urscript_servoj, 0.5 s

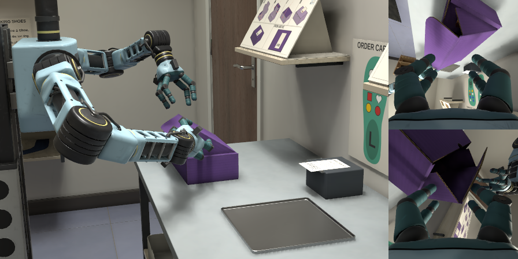R joints 18 75 -48 122 -11 22 21, 444 -112 940, 41 90 -14, -61 39 69, 61, tips 19 -38 131, 19 39 131, -19 38 131, -19 -38 131. L joints 69 54 -57 125 -92 74 91, 444 73 1013, 21 -53 -82, 91 41 -3, 65, tips 18 41 131, 19 -40 131, -19 -41 131, -19 40 131. Torso joints 661. Base. Camera 120 -1535 1326, 22 95 -24, 97 -23 -3
servoj([0.3178, 1.3089, -0.8327, 2.1319, -0.1856, 0.3778, 0.3702]) # right
rq_move(117) # right
set_thumb([0.019, -0.038, 0.131]) # right
set_index([0.019, 0.039, 0.131]) # right
set_middle([-0.019, 0.038, 0.131]) # right
set_ring([-0.019, -0.038, 0.131]) # right
servoj([1.1957, 0.9409, -0.9999, 2.1798, -1.6010, 1.2965, 1.5951]) # left
rq_move(107) # left
set_thumb([0.018, 0.041, 0.131]) # left
set_index([0.019, -0.040, 0.131]) # left
set_middle([-0.019, -0.041, 0.131]) # left
set_ring([-0.019, 0.040, 0.131]) # left
set_torso([0.661])
set_base([0.000, 0.000, 0.0000])

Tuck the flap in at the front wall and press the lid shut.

servoj([0.3194, 1.3106, -0.8343, 2.1346, -0.1885, 0.3750, 0.3717]) # right
rq_move(121) # right
set_index([0.019, 0.037, 0.132]) # right
set_ring([-0.019, -0.037, 0.131]) # right
servoj([1.5108, 0.3131, -1.3416, 1.9423, -1.8598, 1.7521, 1.6118]) # left
rq_move(113) # left
set_thumb([0.018, 0.039, 0.131]) # left
set_index([0.019, -0.039, 0.131]) # left
set_middle([-0.019, -0.039, 0.131]) # left
set_ring([-0.019, 0.039, 0.131]) # left
